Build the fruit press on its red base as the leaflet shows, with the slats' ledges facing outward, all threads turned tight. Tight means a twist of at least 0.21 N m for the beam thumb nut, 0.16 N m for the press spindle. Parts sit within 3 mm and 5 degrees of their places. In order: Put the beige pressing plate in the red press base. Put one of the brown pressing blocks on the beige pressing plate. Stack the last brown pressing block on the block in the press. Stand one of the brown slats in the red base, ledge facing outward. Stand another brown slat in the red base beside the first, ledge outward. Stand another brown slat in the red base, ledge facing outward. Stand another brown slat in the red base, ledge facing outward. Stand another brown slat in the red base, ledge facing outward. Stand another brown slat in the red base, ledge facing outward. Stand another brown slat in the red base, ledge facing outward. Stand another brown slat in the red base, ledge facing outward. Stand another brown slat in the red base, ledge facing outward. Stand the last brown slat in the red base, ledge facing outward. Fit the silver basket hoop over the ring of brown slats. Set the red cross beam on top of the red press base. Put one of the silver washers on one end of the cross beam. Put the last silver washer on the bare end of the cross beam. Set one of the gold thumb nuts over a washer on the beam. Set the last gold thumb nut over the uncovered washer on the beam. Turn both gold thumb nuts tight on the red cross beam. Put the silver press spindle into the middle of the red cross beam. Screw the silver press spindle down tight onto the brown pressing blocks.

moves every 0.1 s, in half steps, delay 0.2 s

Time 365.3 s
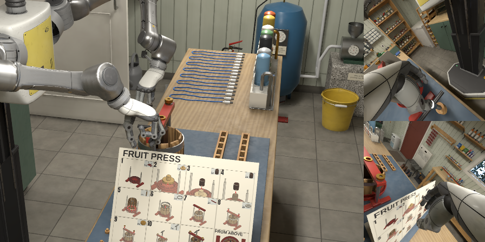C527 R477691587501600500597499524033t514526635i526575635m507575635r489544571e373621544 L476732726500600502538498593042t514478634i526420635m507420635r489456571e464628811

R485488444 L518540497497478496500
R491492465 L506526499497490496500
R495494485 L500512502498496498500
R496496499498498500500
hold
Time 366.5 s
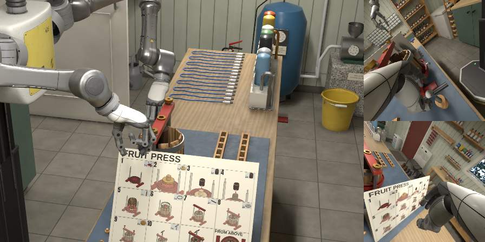C527 R474688574500600500597500525033t514526635i526575635m507575635r489544571e365620544 L481742725500600500519500598042t514478634i526420635m507420635r489456571e467630808

hold
L498510502
L498520502t500493499i500503499m500503499r500500499
L496524501t500500501i500501500m500501500r500500501
L496524501t500496500i500502500m500502500r499500500
L498520500t501488498i499506500m500506499r500500498e506518499
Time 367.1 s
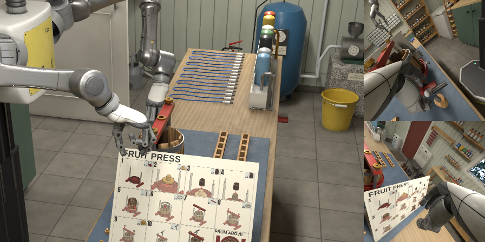C527 R474688573500600500597500525033t514526635i526575635m507575635r489544571e365620544 L481744725500600500519500598038t514476633i526422635m507421635r489456571e468633808

L496514503t500501500i500500501m500500501r500501500e501522504
L496506503r500500501e500516502
R496498503 Li501496500m500496501e502508498
hold
L496500501
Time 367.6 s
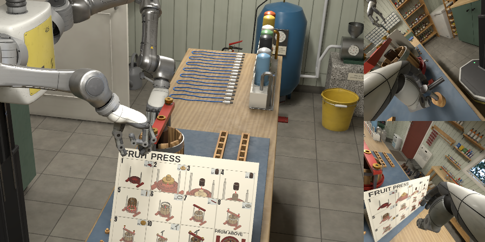C527 R474688574500600500597500525033t514526635i526575635m507575635r489544571e365620544 L481748725500600500519500598037t514475634i525422636m507422636r489457571e468636808

hold
hold
hold
hold
hold
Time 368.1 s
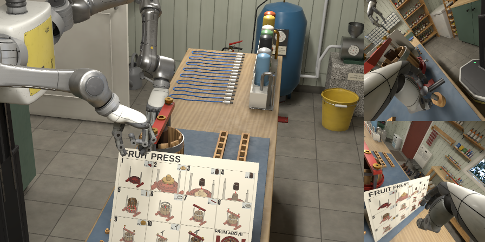C527 R474688574500600500597500525033t514526635i526575635m507575635r489544571e365620544 L481748725500600500519500598040t514477634i526421635m507421635r489457572e468636808

hold
hold
hold
hold
hold
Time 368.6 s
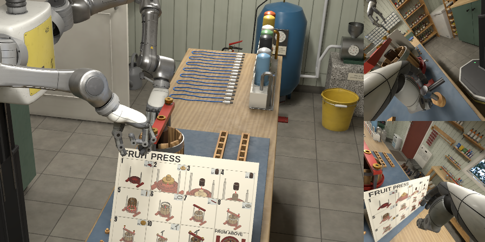C527 R474688574500600500597500525033t514526635i526575635m507575635r489544571e365620544 L481748725500600500519500598040t514477634i526421635m507421635r489457572e468636808

hold
hold
hold
hold
hold
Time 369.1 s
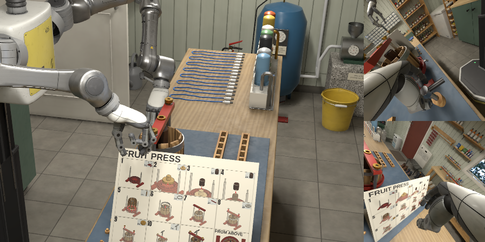C527 R474688574500600500597500525033t514526635i526575635m507575635r489544571e365620544 L481748725500600500519500598040t514477634i526421635m507421635r489457572e468636808

hold
hold
Lt500497500i500502500m500503500
Lt501494500i500506500m500506500
Lt502490500i500509500m500509500
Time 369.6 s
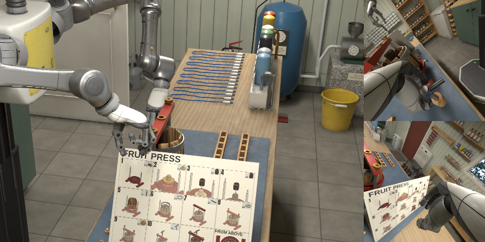C527 R474688574500600500597500525033t514526635i526575635m507575635r489544571e365620544 L481748725500600500519500598040t514477634i526421635m507421635r489457572e468636808

Lt502490500i500511500m500511500
Lt500494499i499503500m500504499r500500499
Lt502481494i498509497m500510496r500500497
Lt504466485i497514494m499515492
Lt504462482i497519493m499518491r500500497
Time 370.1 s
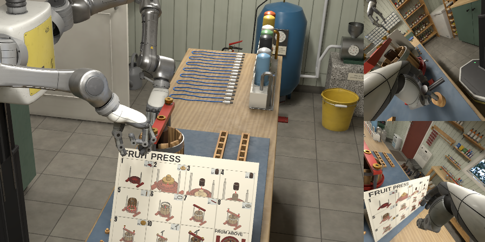C527 R474688574500600500597500525033t514526635i526575635m507575635r489544571e365620544 L481748725500600500519500598021t516468634i526431635m507431635r489456571e468636808

L498490500t504464483i497519493m499519491r500500497
L498468500t504465484i498520493r500500497
L496442499t503465483r500500497
L496412499t503465483r500499497
L497394494t503466484i497518493m500517492r500499497e471444518
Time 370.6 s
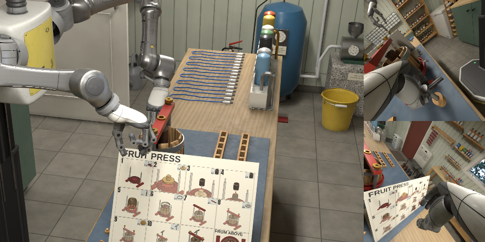C527 R474688574500600500597500525033t514526635i526575635m507575635r489544571e365620544 L481745725500600500519500598017t516464633i526431635m506432635r489456566e466633810

L497384484t503468486i496517494r500499497
L496380470502504500500t502469487m500516493r500499497
L500382457502516500500t502470487i496516494m499515493
L502388447500530500500t502472488r500499498e516466466
L503394434500542502500t502472489i498515495m499514494r500499499e534476446
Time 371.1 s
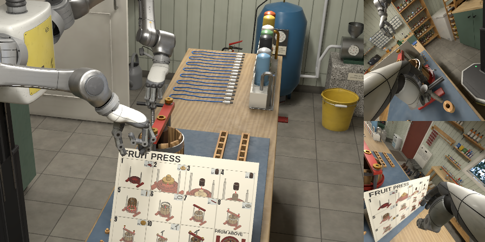C527 R474688574500600500597500525033t514526635i526575635m507575635r489544571e365620544 L481716721501600500521499598017t516464633i526431635m507432635r489455562e459619813

L505398424500552502500t502473489e549484429
L506402417500560502500t501472489e558492413
L509408413498564502500t501473489e563494394
L513416408500564502500t501473489e562498380
L516424405500560502500t501473489e558502368
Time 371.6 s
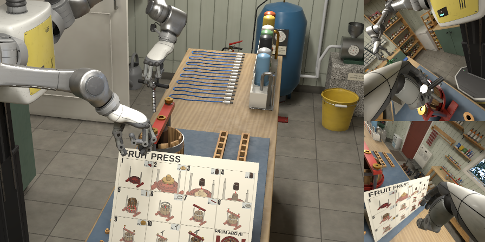C527 R474688574500600500597500525033t514526635i526575635m507575635r489544571e365620544 L483690702501600501561499579017t516464633i526431635m506432635r489454560e471614794

L520438404500554500500t501472489e549504364
L522458412500544500500t501472488i497516494e536508371
L516486428500534500500t501472488e527516389
L512508449500524500500t501472489e518522417
L505522475500514500500t501471487m500515493e513524451
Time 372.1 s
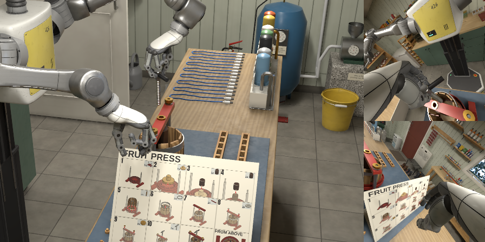C527 R474689573500600500597500525033t514526635i526575635m507575635r489544571e365620544 L488675678500600501591500542017t516464633i526431635m506432635r489454560e482615762

L501522494500506498500t501471487e508520476
L498510502498502498500t501471487e504510489
Lt501470487
L496496503t501470487
Lt501470487
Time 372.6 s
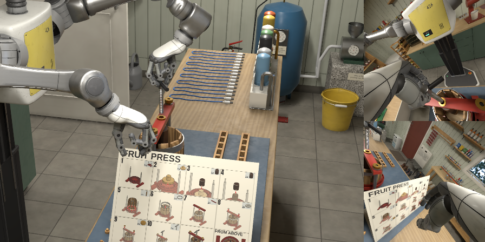C527 R474688574500600500597500525033t514526635i526575635m507575635r489544571e365620544 L490679672500600500594500533017t516464633i526431635m507432635r489454560e483619756

L498500502t501470487
L501504504498500502500t501470487
L501508504t501471487
L501508504496500503500t501471487
L501508504t501471487
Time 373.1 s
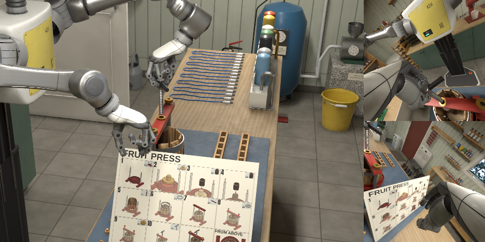C527 R474688573500600500597500525033t514526635i526575635m507575635r489544571e365620544 L490680672499600500594501533017t516464633i526431635m507432635r489454560e484620756

L499504504t501470487
L498504502t501470487i497517494
L496504503t501470487
L496506503t501470487
L496506503t501470487
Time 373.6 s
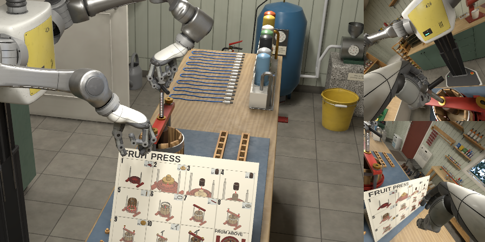C527 R474688573500600500597500525033t514526635i526575635m507575635r489544571e365620544 L491683672498600498594503533017t516464633i527432635m507432635r489454560e484622757

L498508502t501471488i496516494
L499508504t501471488
L497506505t501471488
L496504503t501471487
L496502503t501470487
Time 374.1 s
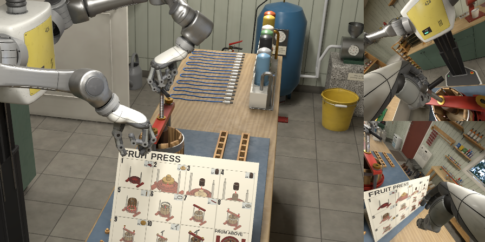C527 R474688573500600500597500525033t514526635i526575635m507575635r489544571e365620544 L491685672498600499594503533017t516465633i526431635m507432635r489454560e485623757

Lt501470487
Lt501469487i498517494
Lt501469487
Lt501469487
L496496503t501469487
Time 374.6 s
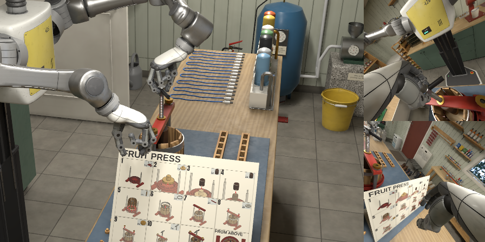C527 R474688573500600500597500525033t514526635i526575635m507575635r489544571e365620544 L491686672498600498594503533017t516465633i527432635m507432635r489454560e485624757

Lt501469487
Lt501469487
Lt501469487
L496498503t500478492i497511496m499511495
Lt500493498i499503499m500503499
Lt500501500i500499500m500499500
hold
Li500499500m500499500
Lt500500499i500499500m500499500
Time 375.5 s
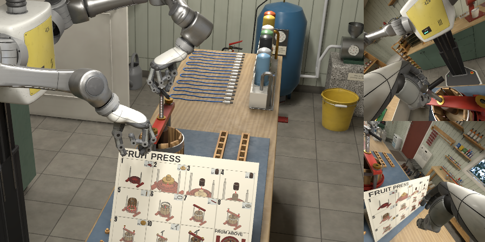C527 R474688573500600500597500525033t514526635i526575635m507575635r489544571e365620544 L491686672498600499594503533020t516467634i527431635m507431635r489454560e485623757

L499500504t500502500i500497500m500496500
Lt499508500i500492500m500492500r500501504
Lt498511500i499491500m500491500r500501506
Lt499508500i499494500m500495500
Li499498500r500501506
Lt500500501r500501505
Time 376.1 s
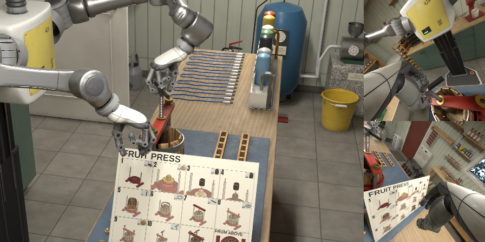C527 R474688573500600500597500525033t514526635i526575635m507575635r489544571e365620544 L491686672498600498594503533038t514476633i527422635m507422635r489455565e485624757

L496494503r500501504
L496476503
L496460503r500501501
L498454502
L498460502e496482491
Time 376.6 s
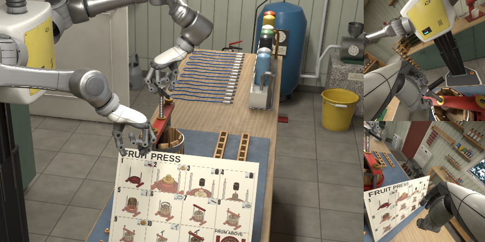C527 R474688573500600500597500525033t514526635i526575635m507575635r489544571e365620544 L491683672498600498594503533040t514477634i526421635m507422635r489456571e484622757

L498476502
L499490504
L497498505
hold
Li500499501
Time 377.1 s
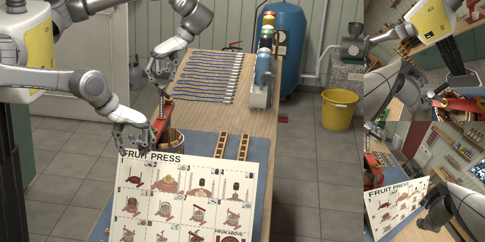C527 R474688573500600500597500525033t514526635i526575635m507575635r489544571e365620544 L491676672498600499594502533040t514477634i526421635m507422635r489457571e484619757

Lt502489500i501487501m500493502r500500502
Lt506465496i502459495m500470504r500500520
Lt511440484i503437479m499446498r497468553
Lt514434471i502441471m498432482r493412549
Lt511448468i500468479m497448478r493391514
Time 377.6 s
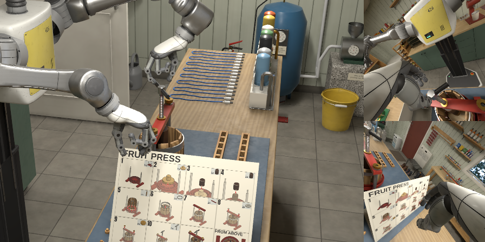C527 R474688573500600500597500525033t514526635i526575635m507575635r489544571e365620544 L491676672498600499594503533042t517457634i528395635m507404639r489458583e484619757

Lt506473479i500488489m498472482r495420485
Lt502491491
Lt500500499i501504503m500511507r500496497
Lt499506502i502515513m500563520r502534518
Lt498510502i502522517m501607490r506590509
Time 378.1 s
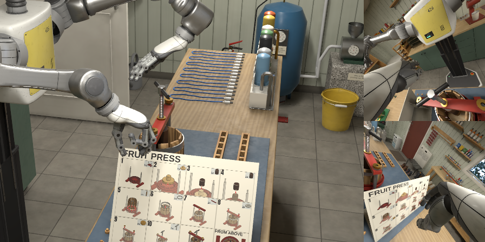C527 R474688573500600500597500525033t514526635i526575635m507575635r489544571e365620544 L491676672498600499594503533036t530397602i529349609m505341617r481349610e484619757

Lt498515500i502525516m501598446r508606463
Lt498511499m502554437r506573436
Lt499508500i500510505r503525448
Lt500503500i500505502
Lt500503500m500500497r500499493
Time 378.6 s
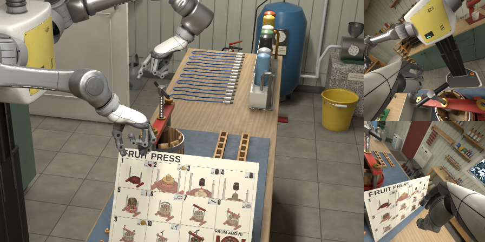C527 R474688573500600500597500525033t514526635i526575635m507575635r489544571e365620544 L491676672498600499594503533000t528411602i531378629m506457579r489461576e484619757

L497498507500498500500m500500497
L497494517502486498500t500502501
L496490529503472495500t500501501
L492488540504456491500m501500497e480466563
L489488547506444489500t500501500e469454573
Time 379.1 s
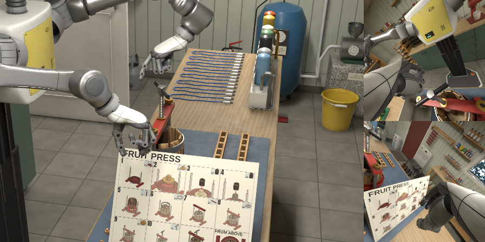C527 R474689573500600500597500525033t514526635i526575635m507575635r489544571e365620544 L491676674499600499592501539000t527414602i531382631m505457574r490460564e482617762

L489492549510434488500e461446573
L489498549510430490500e456446568
L492508544510434490500m500500497e457450553
L494518540511444492500e466460535
L497530527507460497500e483480516
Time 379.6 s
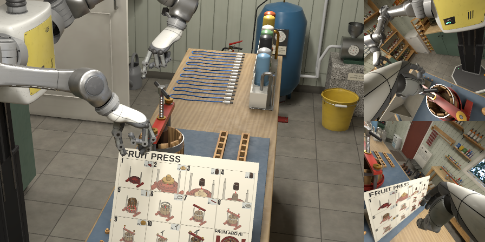C527 R473688574500600500597500525033t514526635i526575635m507575635r489544571e365620544 L489675686506599509557489581000t527414601i531382631m506457573r490460563e472603780

L499538515504476499500
L499538506m500500497
L499528504
L497514505
L494502503500500498500m501499498
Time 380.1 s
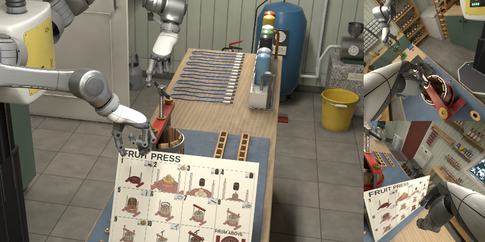C527 R474688573500600500597500525033t514526635i526575635m507575635r489544571e365620544 L489683690505599516534483593000t527415602i531382631m505457571r490460563e470601783

hold
hold
Lm500500499
hold
L501498504
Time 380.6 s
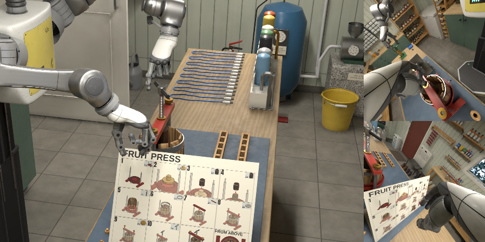C527 R473688573500600500597500525033t514526635i526575635m507575635r489544571e365620544 L488684690506598516534483593000t527415602i531382631m506456570r490460563e470601783

L501498504
L499498504
hold
hold
L499498504
